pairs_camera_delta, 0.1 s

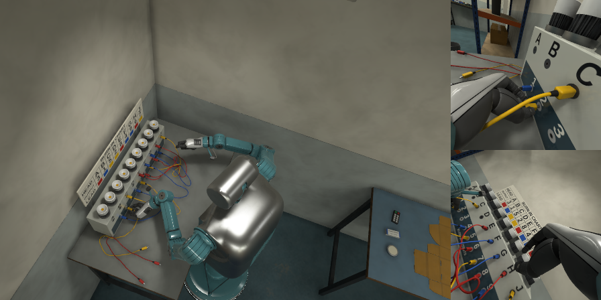R -250 -14 1748, -78 18 61, -63 -17 -76, 13, tips 15 27 124, 16 66 126, 6 44 74. L -513 322 1718, -81 -2 59, 32 -86 40, 0, tips 16 -37 124, 16 -59 125, 7 -45 62. Base. Camera 1726, 14 -54 -83

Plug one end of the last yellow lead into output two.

R: position x=+0 y=+0 z=+0 thumb thumb_x=+0 thumb_y=+0 thumb_z=+1 index index_x=+0 index_y=+0 index_z=+0 middle middle_x=+0 middle_y=+0 middle_z=+0 | L: position x=-4 y=-5 z=+1 rotation rx=+0.1 ry=+0.0 rz=+0.2 thumb thumb_x=+4 thumb_y=-25 thumb_z=-11 index index_x=+5 index_y=+27 index_z=-13 middle middle_x=+0 middle_y=+0 middle_z=+0 | base forward=+0 left=+0 turn_left=+0.0
